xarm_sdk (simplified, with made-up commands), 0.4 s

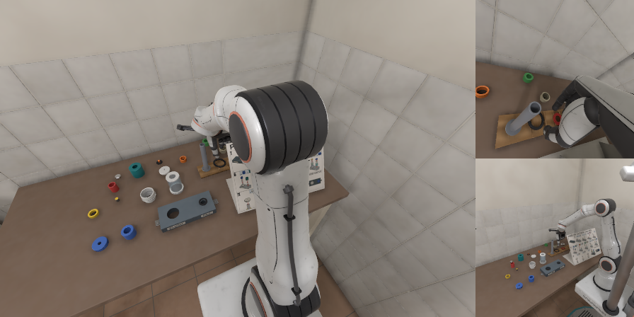R 654 -58 123, 0 -2 -100, 80 -59 1, 26, tips 21 34 177, 21 99 178, 9 62 104, -14 57 93, -30 55 84. Base. Camera 15 124 738, 64 -28 -71, -40 -92 0
arm.set_servo_cartesian([653.7, -57.7, 122.9, 179.3, 0.9, 53.6])
arm.set_gripper_position(160)
arm.move_thumb(21.4, 33.5, 176.5)
arm.move_index(21.5, 99.2, 178.4)
arm.move_middle(9.2, 61.8, 104.1)
arm.move_ring(-14.2, 56.8, 92.8)
arm.move_little(-30.2, 55.1, 83.9)
base.move(0.0, 0.0, 0.0)

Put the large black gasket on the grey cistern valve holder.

arm.set_servo_cartesian([651.5, -57.1, 127.1, 179.8, 1.3, 54.1])
arm.set_gripper_position(94)
arm.move_thumb(21.5, 40.0, 176.7)
arm.move_index(21.6, 91.1, 178.4)
arm.move_middle(9.1, 62.3, 105.9)
arm.move_ring(-14.4, 57.0, 94.3)
arm.move_little(-29.8, 55.0, 85.1)
